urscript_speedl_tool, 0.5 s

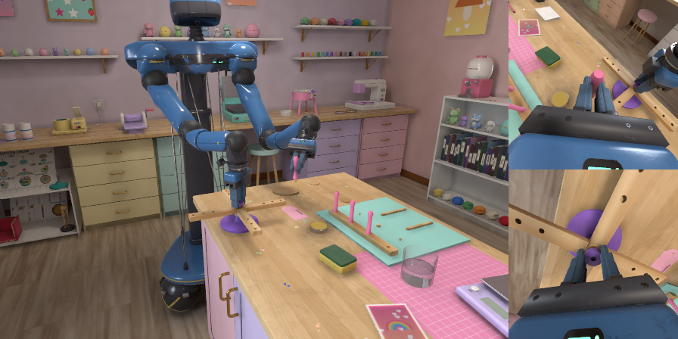R -61 507 1107, 0 100 0, 54 0 84, 29. L 141 386 1120, -33 55 -77, -92 0 40, 12. Base. Camera 594, 0 33 95, 100 1 0

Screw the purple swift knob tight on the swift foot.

speedl(in_tool([0.000, 0.000, 0.002, 0.00, 0.00, 2.18]), a=5) # right
rq_move(254) # right
speedl(in_tool([0.000, 0.000, 0.000, 0.00, 0.00, 0.00]), a=5) # left
rq_move(254) # left
set_base([0.000, 0.000, 0.000])
